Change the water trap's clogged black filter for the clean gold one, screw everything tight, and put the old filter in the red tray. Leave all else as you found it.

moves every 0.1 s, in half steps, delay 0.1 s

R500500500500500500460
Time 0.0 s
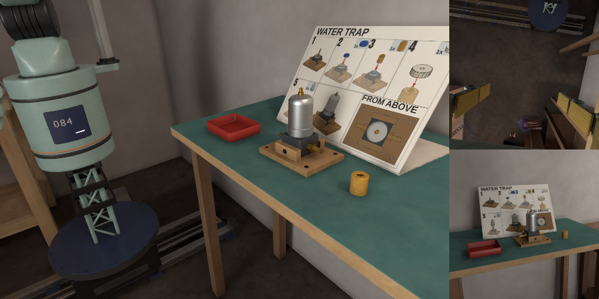C525 R405525321500600500584500554176e374367407

R508500506500502500460
R521500513500506500460
R543498527500510500460
R566498542500516500460
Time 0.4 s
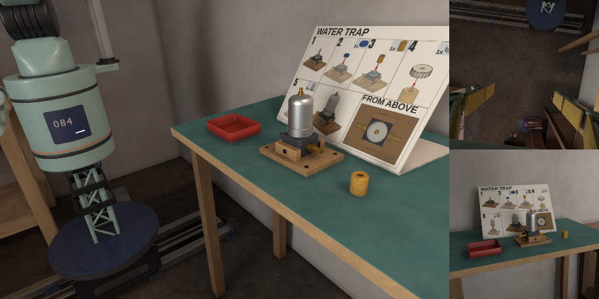C525 R409525323500600500587500550145e377366409

R580498553500526500460
R590498558500532500462
R592496561500540500500
R594496562501546499500
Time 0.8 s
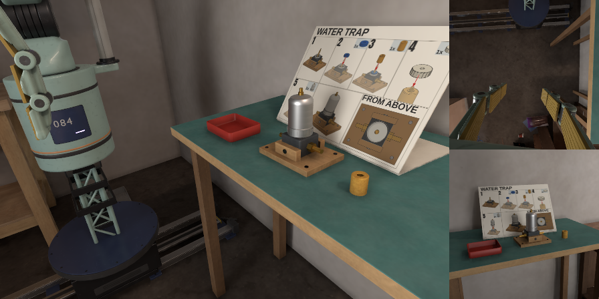C525 R427525335499600499596501529092e387364416

R594496559501550499500
R593496558503554497500
R594498559503556497500
R593498561501556496500
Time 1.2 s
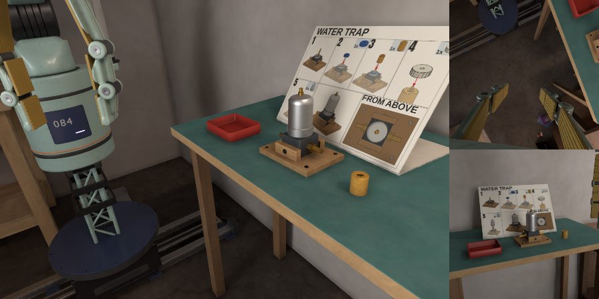C525 R447524348499600499599501490092e397364423

R594498559500556497500
R593496561501554499500
R594496559503554497500
R592498561501556496500
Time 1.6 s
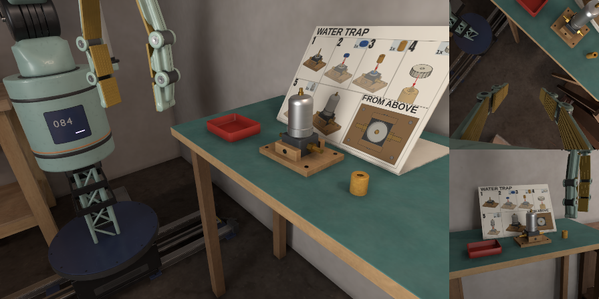C525 R466524360499600499587501451092e408364430

R592498561501556496500
R594498559500554497500
R593498558501556499500
R592498561503556497500
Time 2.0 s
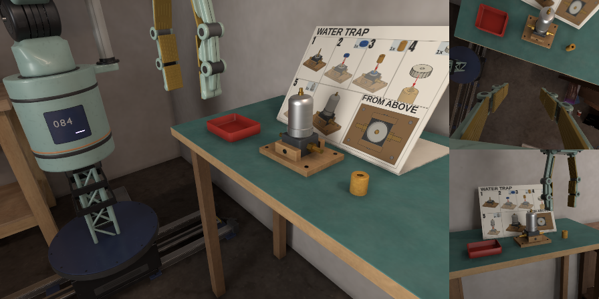C525 R486523373498600499560500420092e418366437

R594498559501556496500
R592498561500554497500
R593496561500554497500
R594498559501552496500
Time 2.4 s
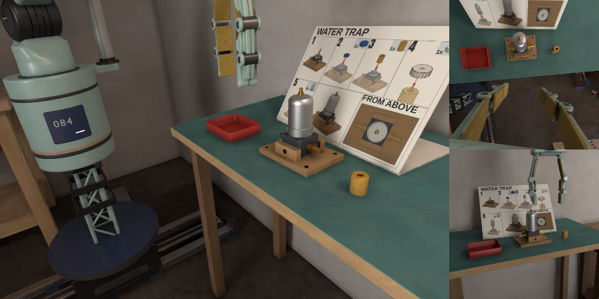C525 R503522384498600499528500404092e426369442

R592500561501546496500
R592498561500540497500
R590500558500532497500
R584508552501526496500
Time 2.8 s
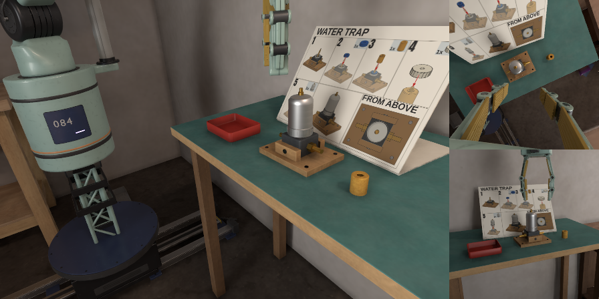C525 R525522398499600499492499400092e439375450

R566518542501518496500
R541528527501510499500
R520532512500504497500
R506526503
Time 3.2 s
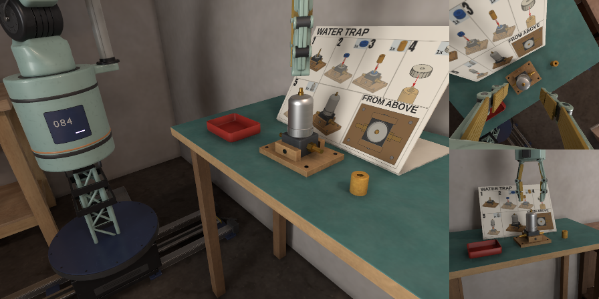C525 R535527405498600499483499402092e447381452

R500514500501500496500
hold
hold
hold
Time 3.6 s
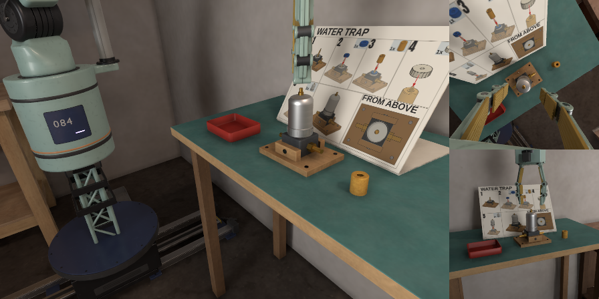C525 R535529405500600500483500402092e447381452

R503516500500502500480
R507534502500504500500
R507554502500504500500
R504564501
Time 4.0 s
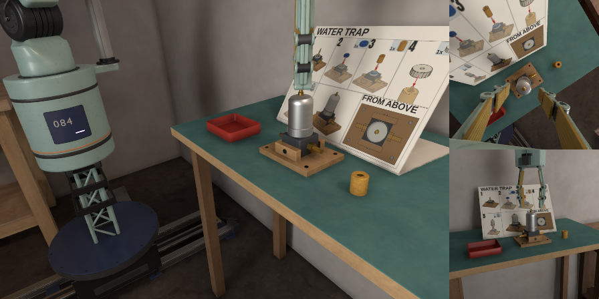C525 R536535405500600500481500402073e450385451

R501570501
R500566500
R500548500
R500534500
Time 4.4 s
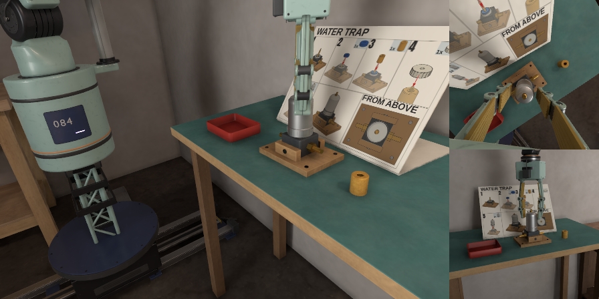C525 R536548405499600500480500402072e454391448

R500518500
hold
hold
hold
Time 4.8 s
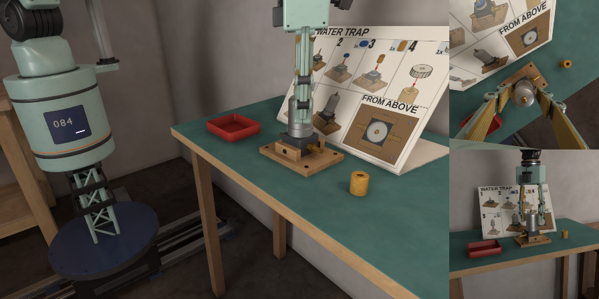C525 R536550405500600500480500402072e455392448

R500500500500502500460
R500500500500502500460
R500500500500500500460
R500500500500500500460
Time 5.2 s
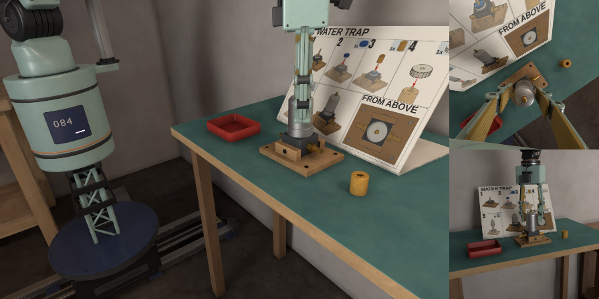C525 R536550405500600500480500402055e455392448

R500500500500500500460
R500500500500500500490
R500500500500498500490
R499500501500490500490
R499500501500478500500
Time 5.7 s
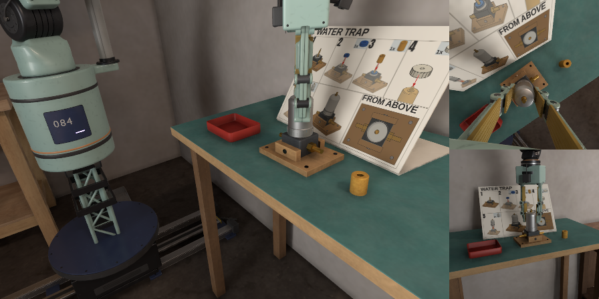C525 R536550405500600500480500402053e455392448

R499500501500456500500
R497500500500436500500
R497500500500422500500
R497500500500418500500
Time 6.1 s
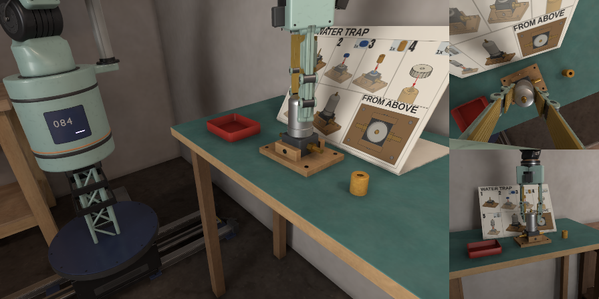C525 R536550405501600500515500401053e454392448

R497500500500416503500
R499500499499416501500
R499500499500416500500
R497500497500416500500
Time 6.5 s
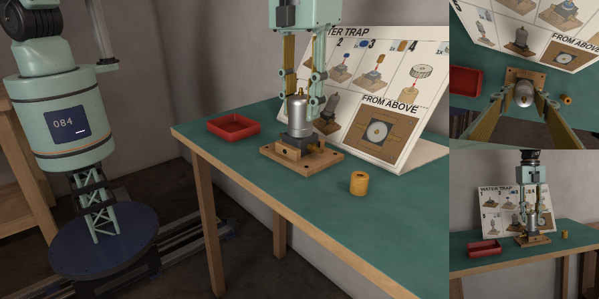C525 R536550405500600500564500423053e454392448

R499500496500416500500
R499500496499416501500
R500500497499416501500
R501500496497416500500
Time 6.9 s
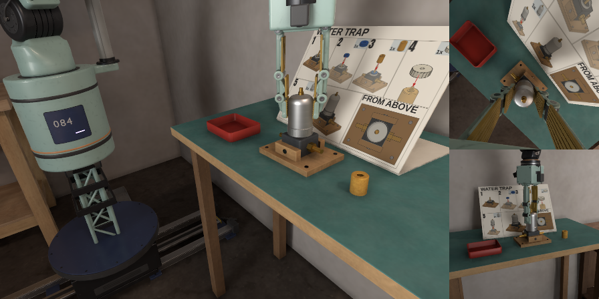C525 R536550406500600501598500482053e454392448

R501500496497416500500
R501500496497416500500
R503500494499416499500
R503500494500416500500
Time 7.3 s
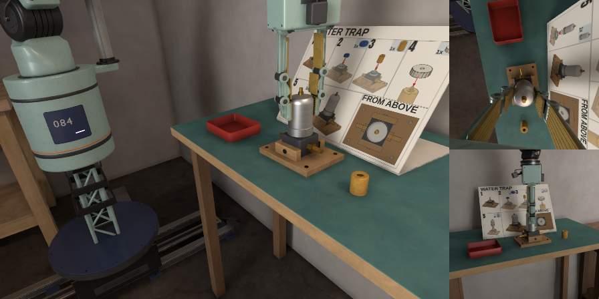C525 R535550406500600501591500542053e454392448

R504500496499416499500
R504500496499416499500
R504500496497416497500
R504500496499416499500
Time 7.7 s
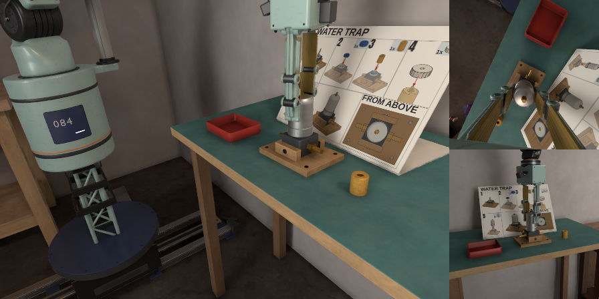C525 R535550405499600501550500587053e454392448

R506500497499418499500
R506500497499418499500
R506500500500416497500
R506500500500416497500
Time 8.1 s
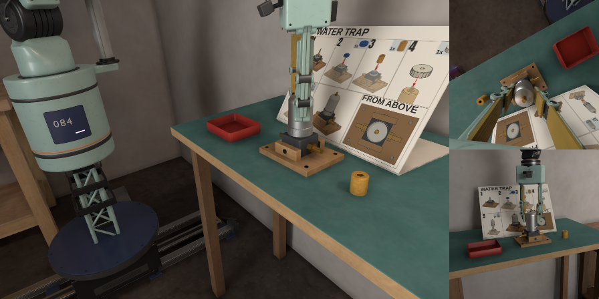C525 R535550405499600500492500600053e454392448

R506500500500416497500
R506500500500416500500
R504500501500416500500
R504500501501416499500
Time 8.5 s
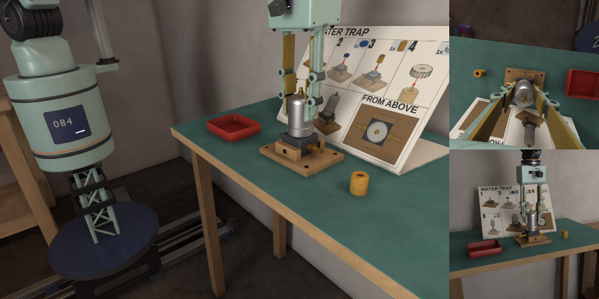C525 R535550405499600500436500577053e455392448

R504500501501416499500
R503500503501416499500
R503500503501416499500
R503500503501416499500
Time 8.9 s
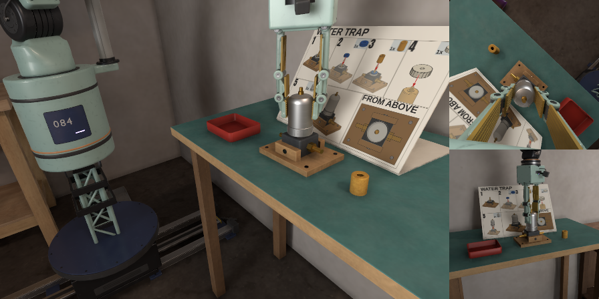C525 R535550405500600500403500525053e454392448

R501500504501416499500
R501500504501416499500
R501500504500416500500
R501500504500422500500
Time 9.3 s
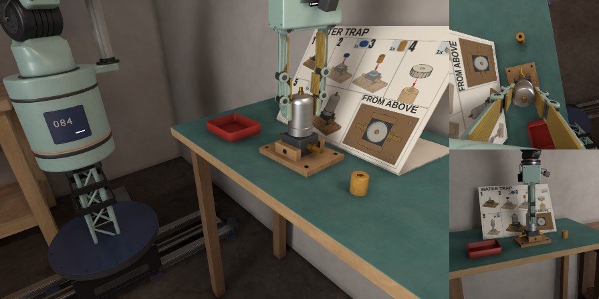C525 R536550405500600500406500465053e454392448

R499500504501432499500
R499500504503450500500
R499500504501474501500
hold
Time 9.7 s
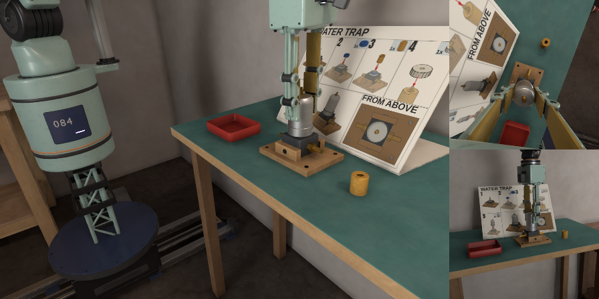C525 R536550405500600499430500428053e454391448

hold
R500500500500500500500
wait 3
R499500501500510500510
R497500503501524501509
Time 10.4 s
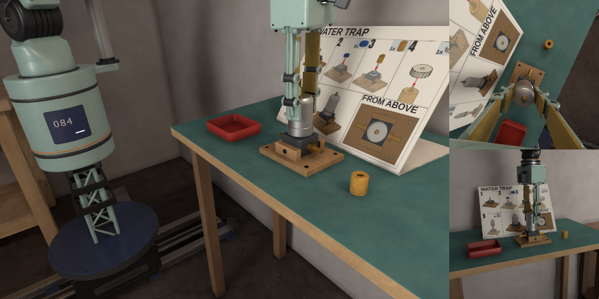C525 R536550405500600499431500428053e454392448

R500500503500544500500
R500500500500562500500
R500500500500576500500
R500500500500582500500
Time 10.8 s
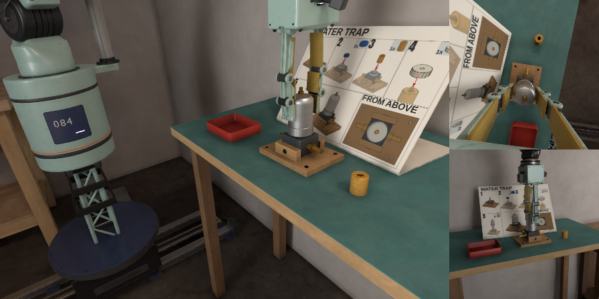C525 R536550405500600500410500457062e454392448

R500500500500582500500
R500500500500582500500
R500500500500584500500
R500500500500584500500
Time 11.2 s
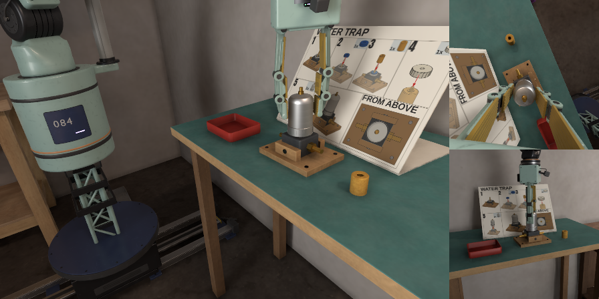C525 R536550405500600500401500517062e454392448

R500500500500582500500
R500500500500582500500
R500500500500584500500
R500500500500584500500
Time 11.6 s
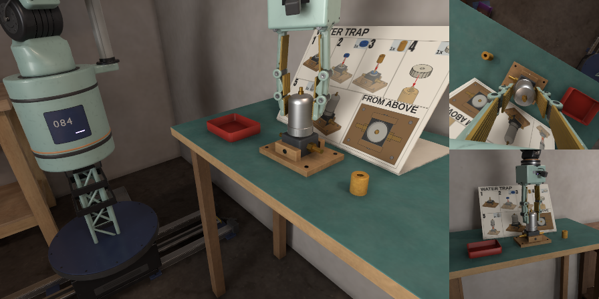C525 R536550405500600500429500571062e454392448

R500500500500582500500
R500500500500582500500
R500500500500582500500
R500500500500584500500
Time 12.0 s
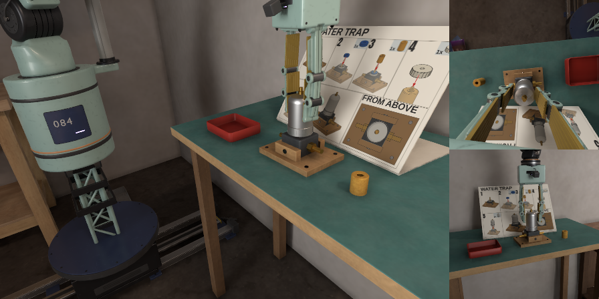C525 R536550405500600500483500599062e454392448

R500500500500584500500
R500500500500582500500
R500500500500582500500
R500500500500584500500
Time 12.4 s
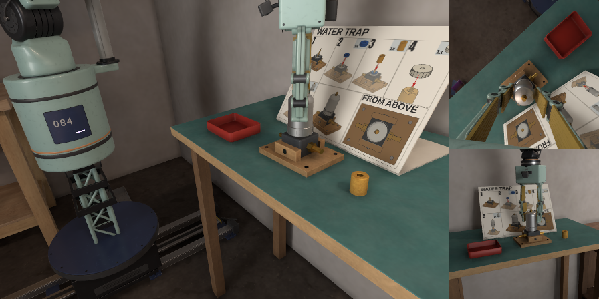C525 R536550405500600500543500590062e454392448

R500500500500584500500
R500500500500582500500
R500500500500582500500
R500500500500582500500
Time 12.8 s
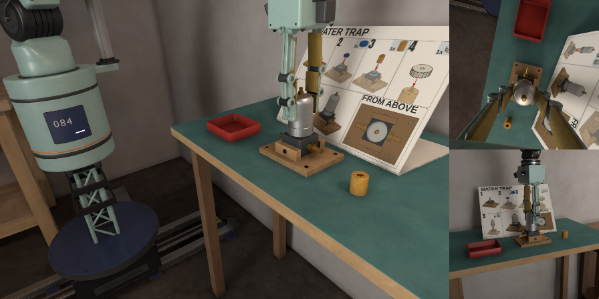C525 R536550405500600500587500549062e454391448

R500500500500582500500
R500500500500584500500
R500500500500584500500
R500500500500582500500
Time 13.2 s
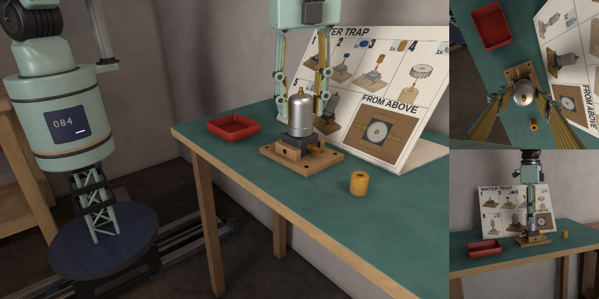C525 R536550405500600500600500497062e454391448

R500500500500582500500
R500500500500584500500
R500500500500584500500
R500500500500582500500
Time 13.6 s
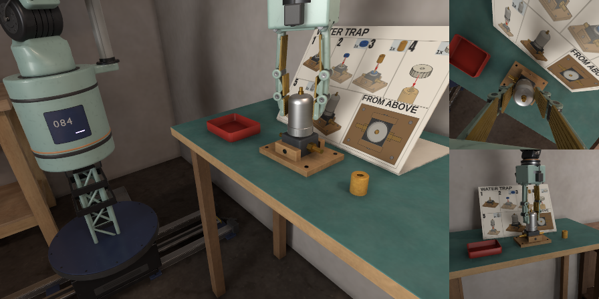C525 R536550405500600500575500434062e454392448

R500500500500582500500
R500500500500582500500
R500500500500584500500
R500500500500578500500
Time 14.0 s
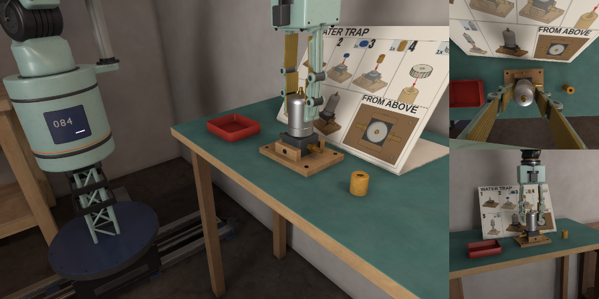C525 R536550405500600500524500403062e454392448

R500500500500568500500
R500500500500548500500
R500500500500524500500
hold
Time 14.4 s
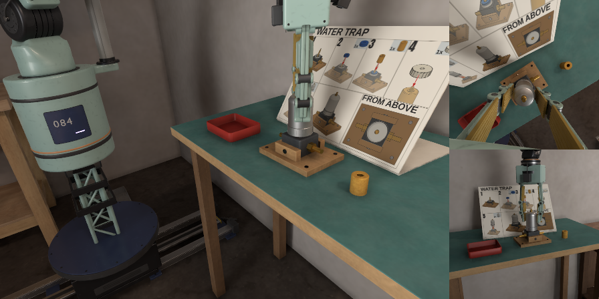C525 R536550405500600500480500402062e454392448

hold
R500500500500488500460
R500500500500476500460
R499500501500458500460
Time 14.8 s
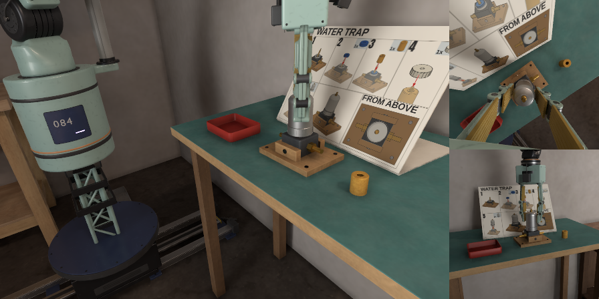C525 R536550405500600500485500401062e454392448

R499500501500438500500
R500500500500426500460
R500500500500420500490
R500500500500416500490
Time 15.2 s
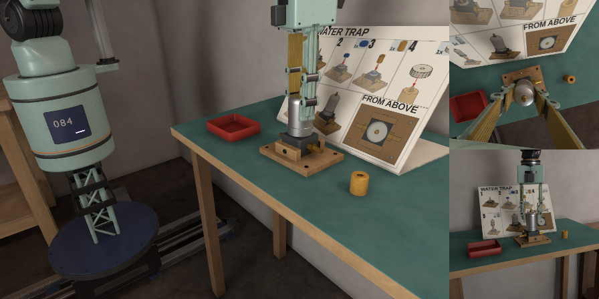C525 R536550405500600500530500405053e454391448

R500500500500416500490
R500500500500416500500
R500500500500416500500
R500500500500416500500
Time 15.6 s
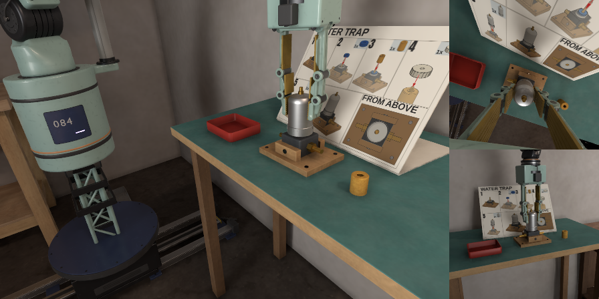C525 R536550405500600500580500440053e454391448

R500500500500418500500
R500500500500418500500
R500500500500418500500
R500500500500416500500
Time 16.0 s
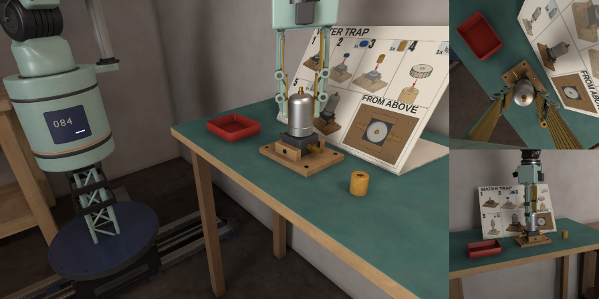C525 R536550405500600500600500496053e454391448

R500500500500416500500
R500500500500416500500
R500500500500416500500
R500500500500418500500
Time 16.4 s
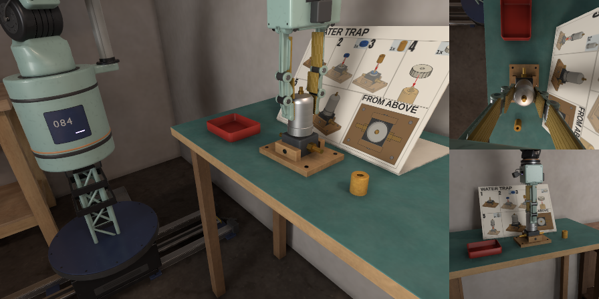C525 R536550405500600500583500555053e454391448

R500500500500418500500
R500500500500416500500
R500500500500416500500
R500500500500418500500
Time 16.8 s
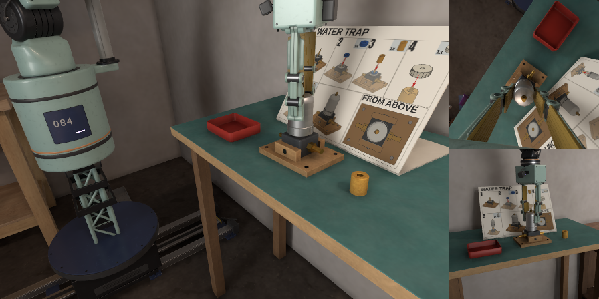C525 R535550405500600500536500593053e454391448

R500500500500418500500
R500500500500416500500
R500500500500416500500
R500500500500418500500
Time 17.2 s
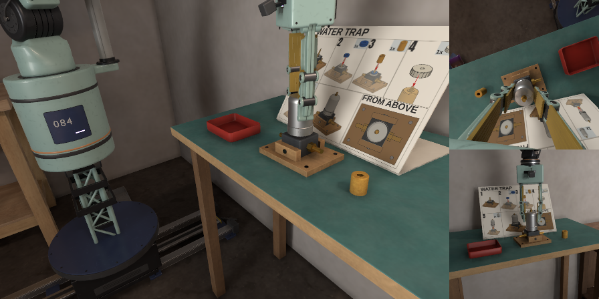C525 R535550405500600500476500597053e454391448

R500500500500418500500
R500500500500416500500
R500500500500416500500
R500500500500416500500
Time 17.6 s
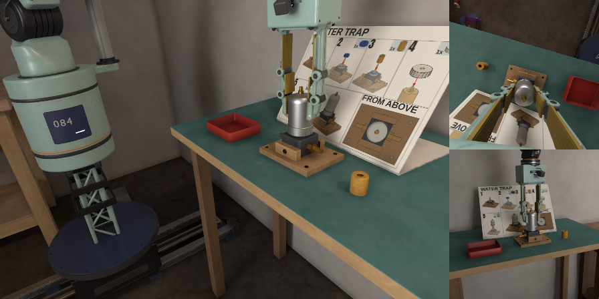C525 R535550405500600500424500565053e454391448

R500500500500418500500
R500500500500418500500
R500500500500416500500
R500500500500416500500
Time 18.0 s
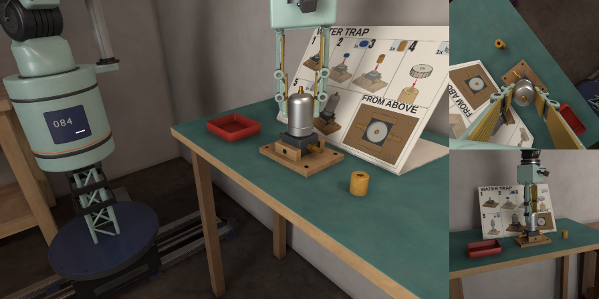C525 R536550405500600500401500510053e454391448

R500500500500416500500
R500500500500418500500
R500500500500422500500
R500500500500432500500
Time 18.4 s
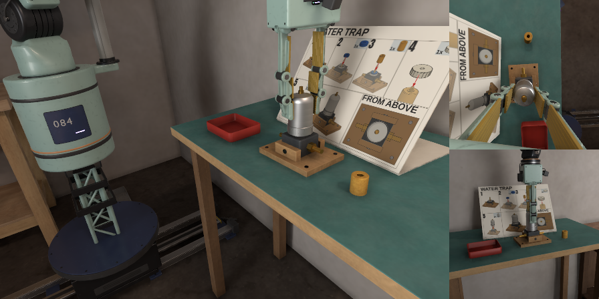C525 R536550405500600500413500451053e454391448

R500500500500450500500
R500500500500476500500
hold
hold
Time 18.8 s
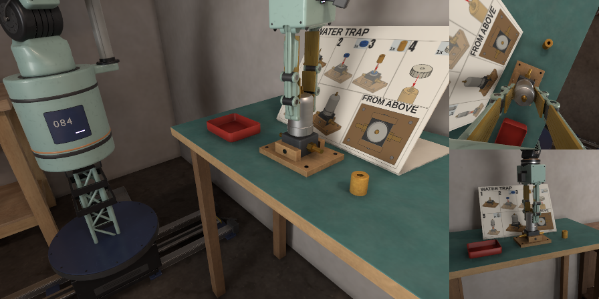C525 R536549405500600500431500428053e454391448

R500500500500510500510
R500500500500522500509
R500500500500544500500
R500500500500562500500
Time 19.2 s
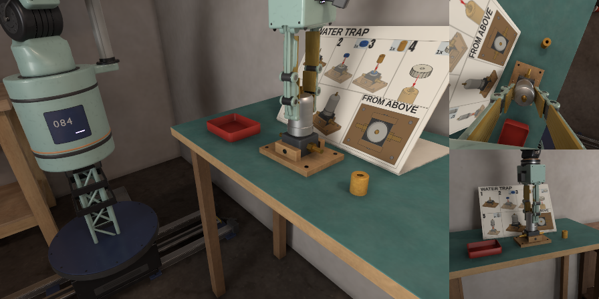C525 R536550405500600500423500436056e454391448

R500500500500574500500
R500500500500580500500
R500500500500584500500
R500500500500584500500
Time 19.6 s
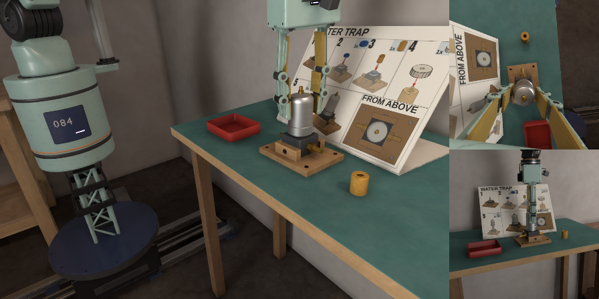C525 R536550405500600500401500486062e454391448

R500500500500584500500
R500500500500584500500
R500500500500582500500
R500500500500582500500
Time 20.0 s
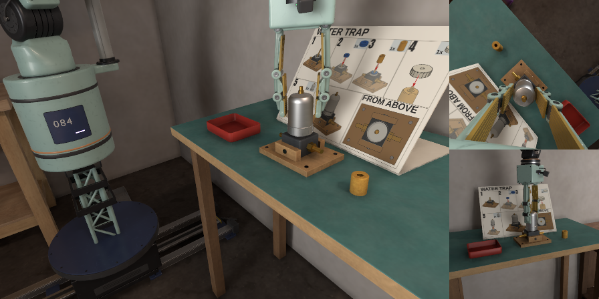C525 R536550405500600500411500546062e454391448

R500500500500582500500
R500500500500584500500
R500500500500584500500
R500500500500582500500
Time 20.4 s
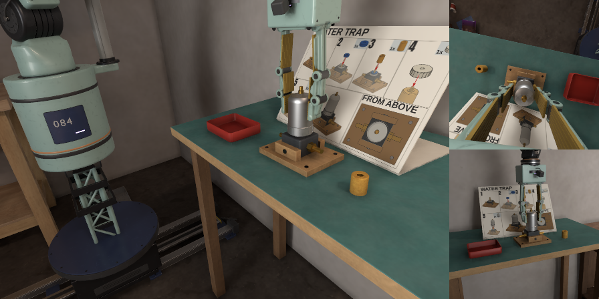C525 R535550405500600500454500589062e454391448

R500500500500582500500
R501500501500584500500
R501500501500584500500
R500500500500582500500
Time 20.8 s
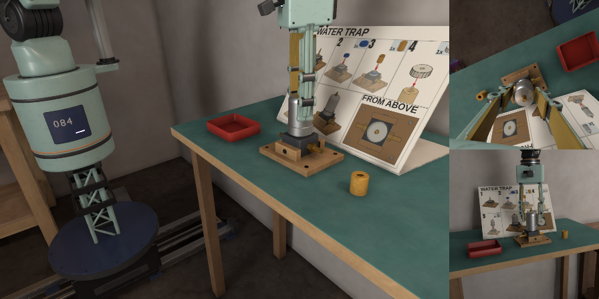C525 R536550405500600500514500599062e454391448

R499500499500582500500
R500500500500582500500
R500500500501582499500
R500500500501584499500
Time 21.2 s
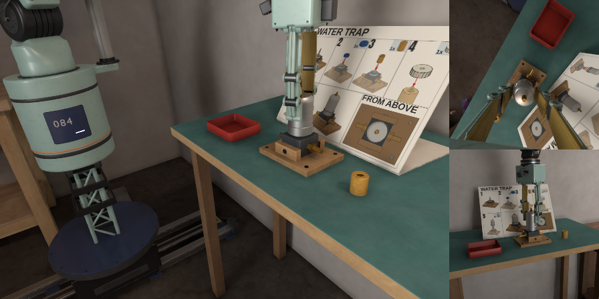C525 R536550405500600500568500573062e454391448

R500500500500584500500
R500500500500582500500
R500500500500582500500
R500500500500584500500
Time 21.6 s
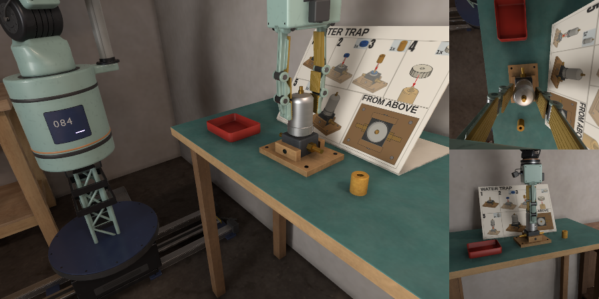C525 R536550405500600500596500528062e454391448

R501500501500584500500
R500502500500582500500
R500500500500582500500
R500500500500582500500
